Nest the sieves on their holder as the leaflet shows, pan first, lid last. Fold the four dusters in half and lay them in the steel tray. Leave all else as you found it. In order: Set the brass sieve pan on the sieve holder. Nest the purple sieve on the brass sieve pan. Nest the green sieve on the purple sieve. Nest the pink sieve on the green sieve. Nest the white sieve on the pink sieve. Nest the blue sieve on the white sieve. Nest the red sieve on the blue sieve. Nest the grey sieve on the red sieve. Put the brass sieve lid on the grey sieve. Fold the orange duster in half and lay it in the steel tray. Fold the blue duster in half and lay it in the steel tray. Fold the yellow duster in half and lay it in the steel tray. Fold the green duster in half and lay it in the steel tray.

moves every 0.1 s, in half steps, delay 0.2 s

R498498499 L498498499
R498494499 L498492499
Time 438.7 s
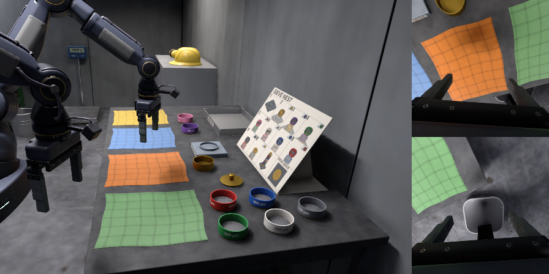C522 R427597391500600500483500402110e378493350 L456605499500600500482500402110e394500485

R497480498e500482500 L497478498e500482500
R497462498e500464500 L497462498e500464500
R497450498e500454500 L498450499e500454500
R498454499e500458500 L498452499e500458500
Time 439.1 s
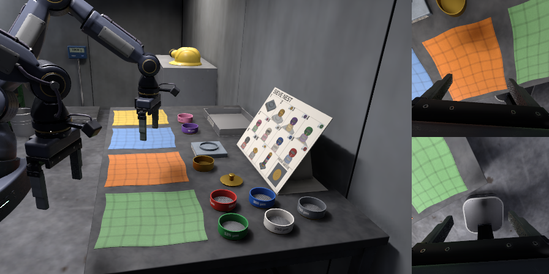C522 R427592391500600500483500402110e377489350 L455600499500600500482500402110e393496485

R498458499e502460501 L499458497e503460499
R498472499e506466501 L499472497e506466501
L497488498
hold
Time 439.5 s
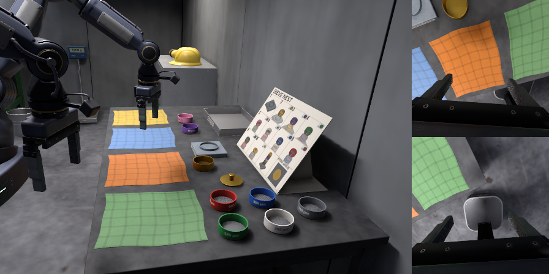C522 R427584391500600500483500402110e378481350 L456592499500600500482500402110e394488485

hold
hold
hold
E493502
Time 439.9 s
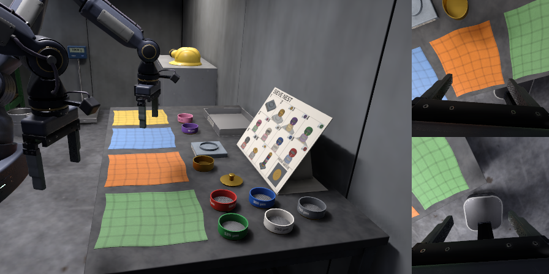C522 R427584391500600500483500402110e378480350 L455592499500600500482500402110e394487485

L498498499 E471508
E438517
E405526
E384532
E381533
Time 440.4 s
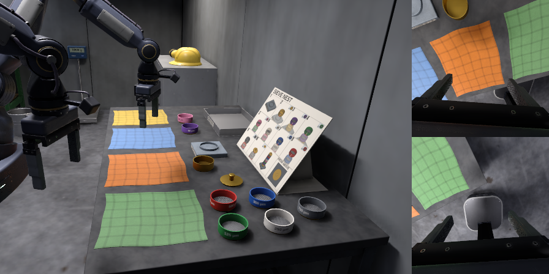C522 R427584391500600500483500402110e378480350 L455592499500600500482500402110e394487485

E398528
E432519
hold
hold
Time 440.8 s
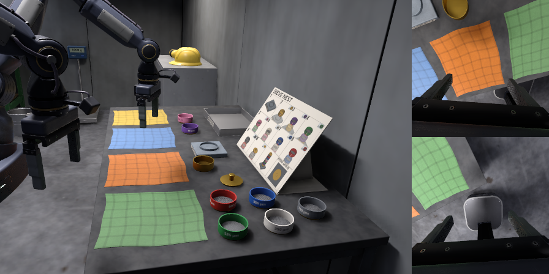C522 R427584391500600500483500402110e378480350 L455592499500600500482500402110e394487485

hold
hold
hold
hold
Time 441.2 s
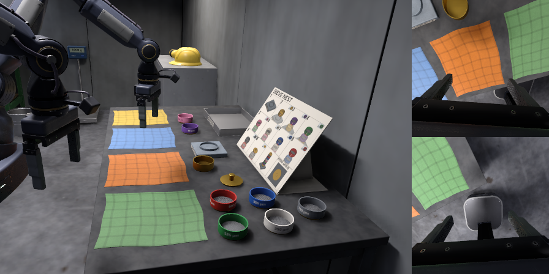C522 R427584391500600500483500402110e378480350 L455592499500600500482500402110e394487485

hold
B500504503
B500513509
R498498500 B501525517
B501537526
B501547533
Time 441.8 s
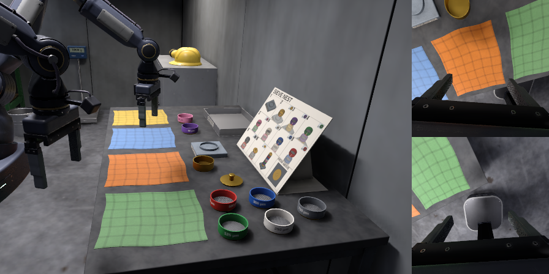C522 R428584395500600500484500401110e380480356 L454592504500600500484500401110e393487491

B501555538
B501561542
B500565545
B500569548
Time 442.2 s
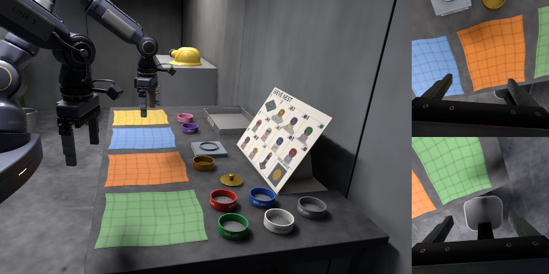C522 R432584425500600500494500400110e389480383 L448592536500600500494500400110e387487519

B500570549
B500569548
B500565545
B500560542
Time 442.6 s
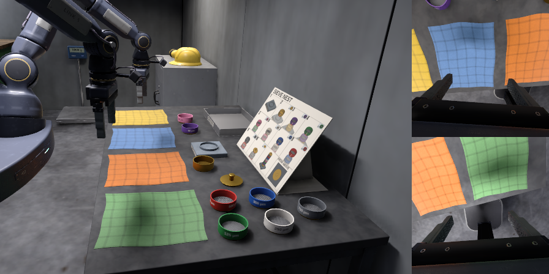C522 R433584466500600500508500400110e396480419 L433592579500600500508500400110e375487553

B500552537
B501544531
B501534524
B501522516
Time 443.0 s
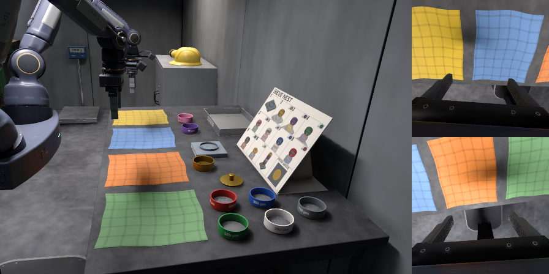C522 R429584501500600500519500402110e397480447 L416592612500600499519500402110e362487579

B500511508
hold
hold
hold
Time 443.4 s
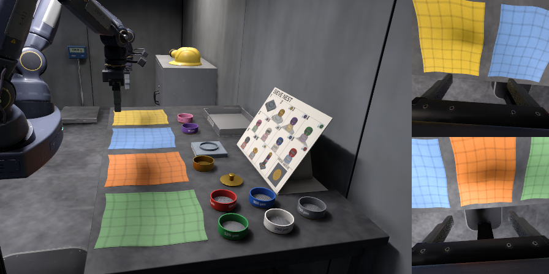C522 R427584513500600500523500403110e397480455 L409592623500600499523499403110e358487585

hold
hold
hold
hold
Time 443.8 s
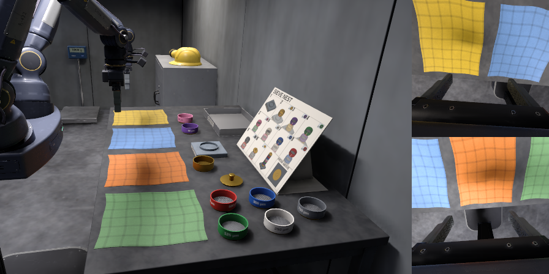C522 R427584512500600500523500403110e397480455 L409592623500600500523500403110e358487586

B502500500
B509500500
B520500499
B533499499
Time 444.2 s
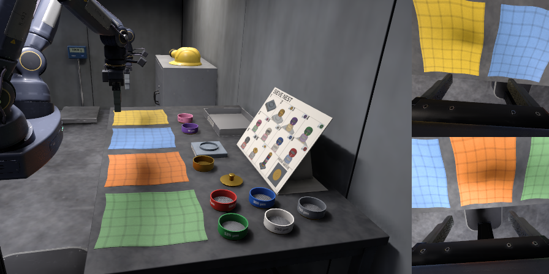C522 R427584513500600500523500403110e399480455 L410592623500600500523500403110e359487586

B544499499
B554499499
B561499498
B566498498
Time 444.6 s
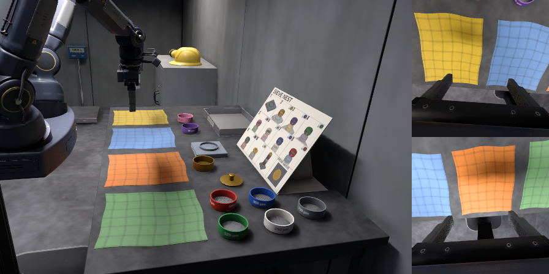C522 R444584516500600500523500403110e415480459 L427592627500600500523500403110e376487590

B567498498
B566498498
B564499498
B560499498
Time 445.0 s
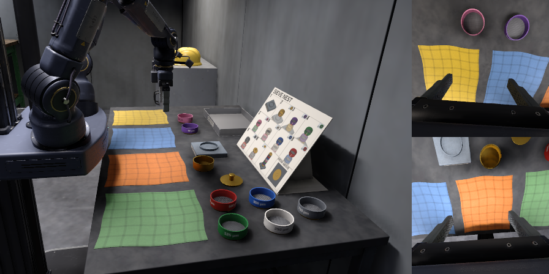C522 R472584521500600500522500402110e442480464 L456592632500600500522500402110e404487595

B553499498
B543499499
B532500499
B521500499
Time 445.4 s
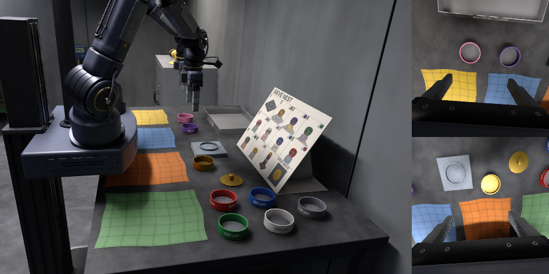C522 R494584525500600500522500402110e464480468 L479593636499600500522500402110e426487599

hold
hold
hold
hold
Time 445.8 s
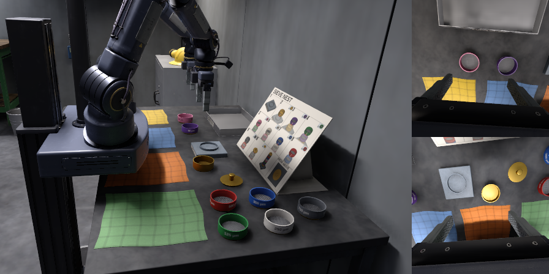C522 R499584526500600500522500402110e469480469 L483592637500600500521500402110e432487600

hold
hold
hold
hold
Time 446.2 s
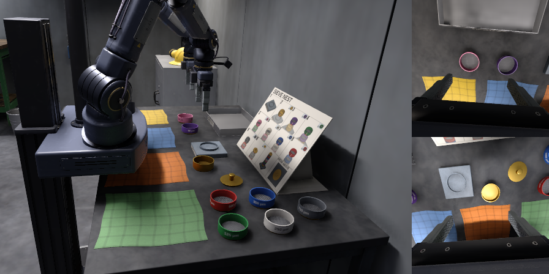C522 R499584526500600500522500402110e469480469 L484592637500600500521500402110e432487600

R499510494500500500492 L500506490500500500492
R502524490 L500518480
R503542484 L501530467
R504552480 L503538460
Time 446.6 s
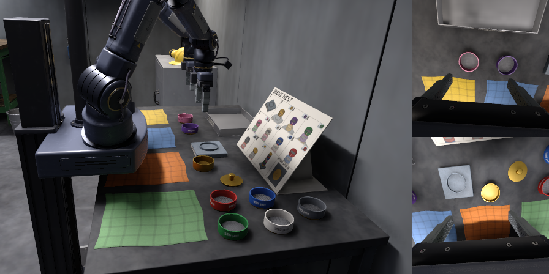C522 R499587525500600500521500402103e470481470 L484594635500600499521499402102e433487600

R506568475 L503552447
R508578473 L505560440
R508586471 L506564434
R508584473 L506562436
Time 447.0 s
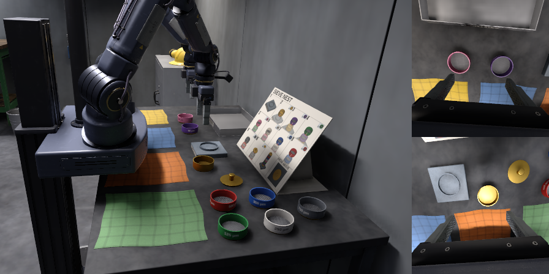C522 R501601521500600499522500402102e475485474 L485605625500600500521500402102e437489600

R506584475 L503566439
R504582480 L504568446
R501574486 L503564460
R500564490 L502558474
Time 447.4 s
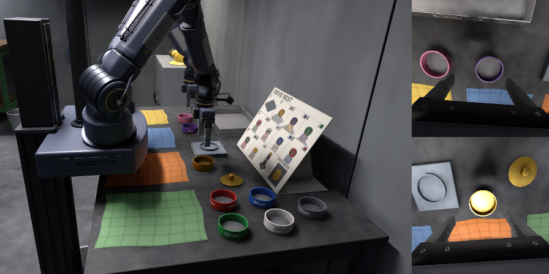C522 R503619516500600500522500402102e483492481 L486619613500600500522500402102e447494600

R499546494 L499544485
R499534496 L498532491
R500516498 L499516496
hold
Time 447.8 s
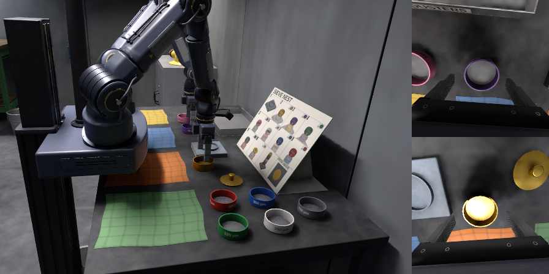C522 R503630515500600500522500402102e488499487 L486629609500600500522500402102e455499601

hold
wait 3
R497498497 L498496498
hold
hold
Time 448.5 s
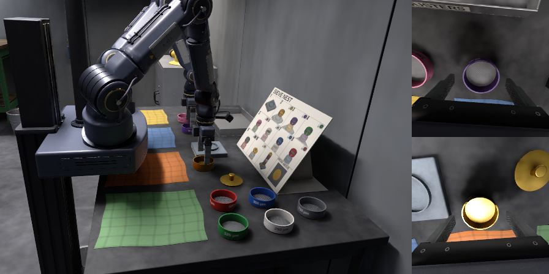C522 R503630515500600500522500402102e488500488 L486630609500600500522500402102e455500601

R498498498
L498498498
R498500498
R498508498
R500516498502498498500
R500528498
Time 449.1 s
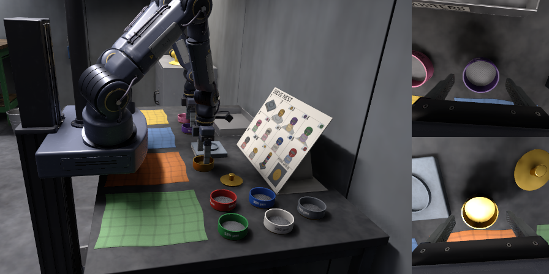C522 R503631515500600500522500402102e488500488 L486630609500600500521500402102e455500601

R500534498
R500532498
R502522500
R500510500
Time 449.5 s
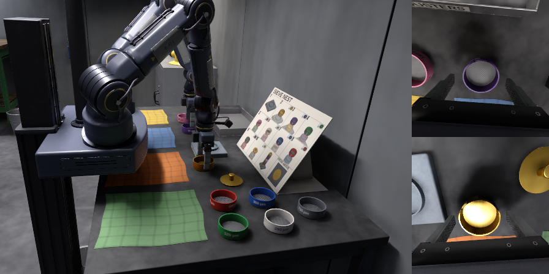C522 R503637515500600500522500403102e491505491 L486630609500600500522500402102e455500601

hold
R498500498
R498500498500500500460
R498500498500500500460
R498498498500500500460
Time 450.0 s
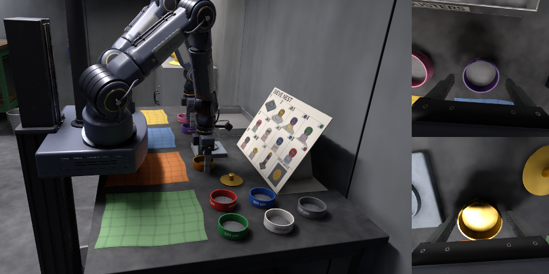C522 R503639515500600501522501403102e491506492 L486630609500600500522500402102e455500601

R498498498500500500460
hold
hold
hold
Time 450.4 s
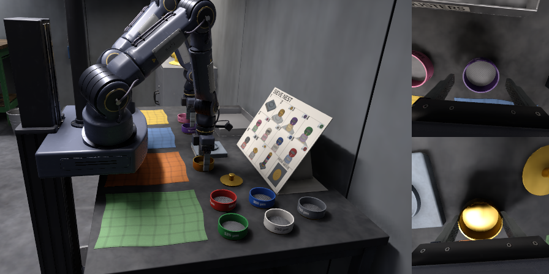C522 R503639515500600500522500403078e491506492 L486630609500600500522500402102e455500601

hold
R498488498
R498474500
R500460502
R501448506
R503444525
R504446546
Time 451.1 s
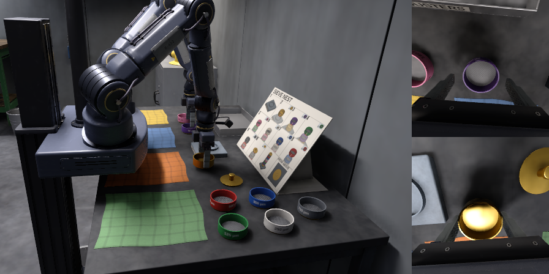C522 R503633515500600500522500403078e489501488 L486630609500600499522500402102e455500601

R509462563
R511480574
R512492578
R511496580e504528538
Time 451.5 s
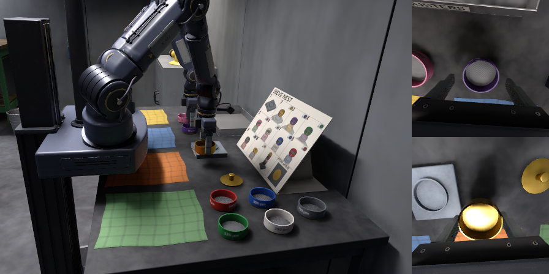C522 R505624526500600500522500403078e486499490 L486630609500600500522500402102e455500601

R511498580e506532538
R510502576
R509510563
R506520548
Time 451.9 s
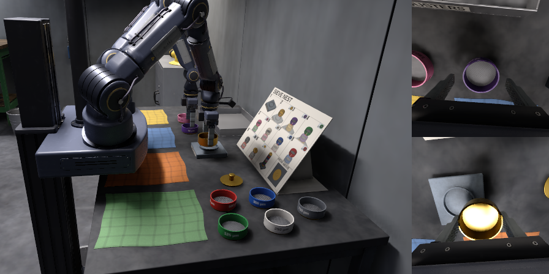C522 R507623543500600500522500403078e486505499 L486630609500600500522500402102e455500601

R502524527
R501522513
R500514502
hold
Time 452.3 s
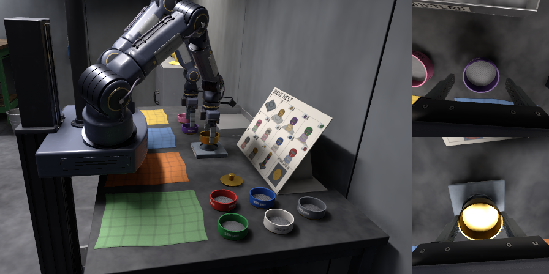C522 R509628552500600500522500403078e487511504 L486630609500600500521500402102e455500601

R498498498
hold
hold
R500502498
R500506498
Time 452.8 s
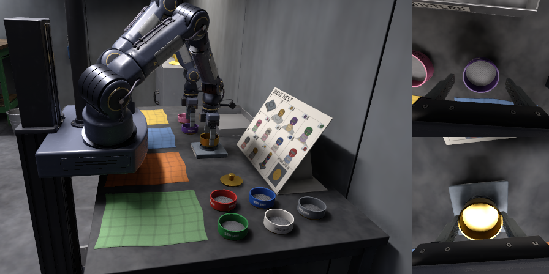C522 R509629552500600500522500403078e487511505 L486630609500600499522500402102e455500601

R500508498
R498506498
R498504498
R498504498
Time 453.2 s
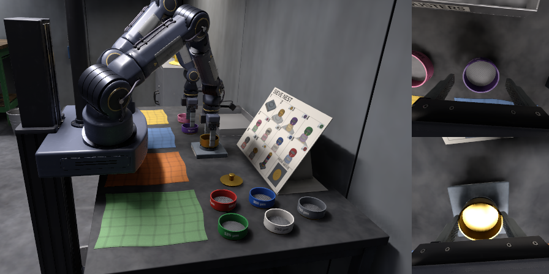C522 R509631552500600500522500403078e487513505 L486630609500600499522500402102e455500601

R498506498
R498506498
R498506498
R498504498
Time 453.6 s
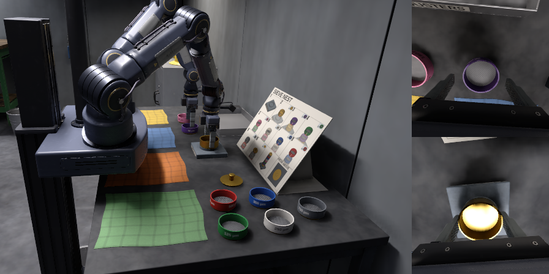C522 R509632552500600500522500403078e488513506 L486630609500600499522500402102e455500601

R498504498
R498504498
R498506498
R498498498
hold
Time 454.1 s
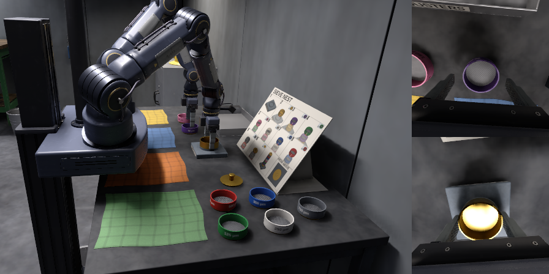C522 R509633552500600500522500403078e488514506 L486630609500600500522500402102e455500601

hold
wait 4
R498504498
R498510498
R498516498
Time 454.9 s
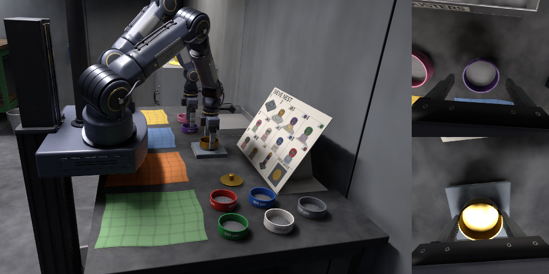C522 R509633552500600500522500403078e488514506 L486630609500600500522500402102e455500601

R498518498
hold
R498518498
R498516498
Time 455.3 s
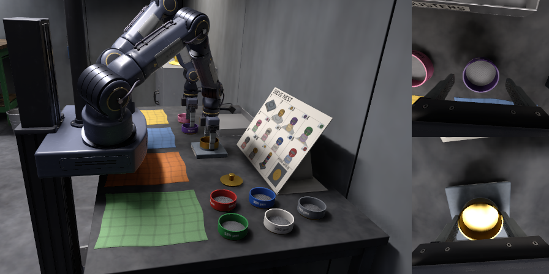C522 R509634552500600500522500403078e488515507 L486630609500600500522500402102e455500601

hold
R498516498
R498518498
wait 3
R500498498
hold
hold
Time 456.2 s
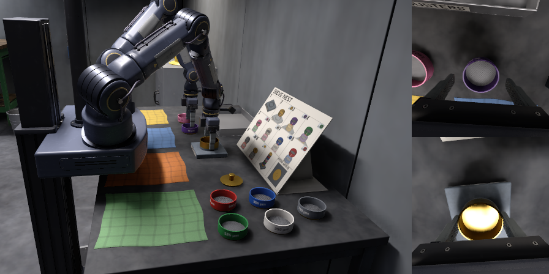C522 R509634552500600500522500403078e488515506 L486630609500600500522500402102e455500601

hold
hold
R498500498500500500521
hold
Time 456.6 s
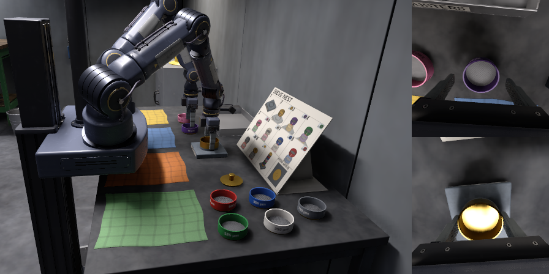C522 R509634552500600500522500403078e488515506 L486630609500600500522500402102e455500601

hold
hold
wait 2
R498498500
hold
